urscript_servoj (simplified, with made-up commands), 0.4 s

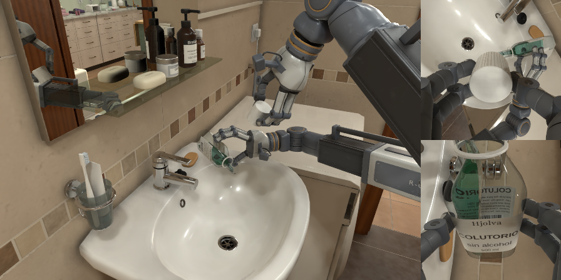R joints 29 81 113 91 -64 -104, 712 -285 965, 82 57 -5, -1 9 100, 63, tips 0 -44 145, 12 37 146, -12 36 146. L joints -35 124 167 -8 -100 165, 552 -136 1169, 42 -11 -90, 61 -70 37, 26, tips 0 24 144, 12 -22 146, -12 -17 146. Torso joints 552. Camera 401 440 1420, 37 -80 -48, -90 -43 0
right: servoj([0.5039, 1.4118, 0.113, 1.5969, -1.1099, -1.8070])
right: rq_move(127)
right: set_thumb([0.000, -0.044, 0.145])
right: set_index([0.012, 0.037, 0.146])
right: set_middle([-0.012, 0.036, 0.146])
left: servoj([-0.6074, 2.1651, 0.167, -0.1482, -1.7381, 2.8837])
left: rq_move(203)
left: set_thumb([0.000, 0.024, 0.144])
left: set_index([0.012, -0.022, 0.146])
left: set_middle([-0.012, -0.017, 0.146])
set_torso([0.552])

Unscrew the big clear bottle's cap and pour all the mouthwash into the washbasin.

right: servoj([0.4961, 1.4180, 0.106, 1.5970, -1.1070, -2.0454])
right: rq_move(156)
right: set_thumb([0.000, -0.012, 0.138])
right: set_index([0.012, 0.013, 0.141])
right: set_middle([-0.012, 0.012, 0.140])
left: rq_move(233)
left: set_thumb([0.000, -0.007, 0.130])
left: set_index([0.012, 0.007, 0.132])
left: set_middle([-0.012, 0.002, 0.138])
